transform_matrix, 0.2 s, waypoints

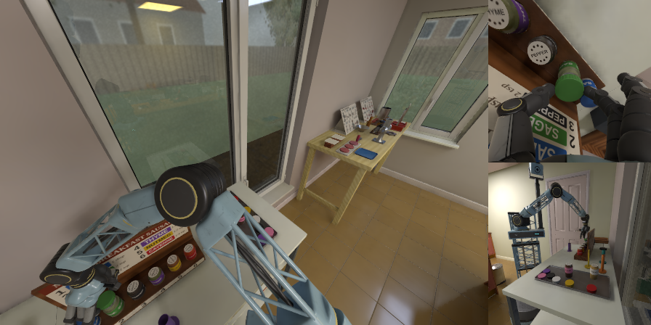R 143 776 156, -4 12 -99, -100 -7 3, 51, tips 0 -39 176, 30 94 176, 0 36 178, -30 94 177. Base. Camera 27 218 929, 81 14 -57, 17 -99 0
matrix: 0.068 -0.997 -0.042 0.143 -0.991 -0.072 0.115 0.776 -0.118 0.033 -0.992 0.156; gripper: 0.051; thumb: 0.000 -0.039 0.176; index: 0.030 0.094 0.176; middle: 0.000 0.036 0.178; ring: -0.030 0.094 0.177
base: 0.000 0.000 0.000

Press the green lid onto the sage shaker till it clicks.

matrix: 0.068 -0.997 -0.042 0.143 -0.991 -0.073 0.116 0.776 -0.119 0.034 -0.992 0.128; gripper: 0.036; thumb: 0.000 -0.033 0.175; middle: 0.000 0.027 0.176
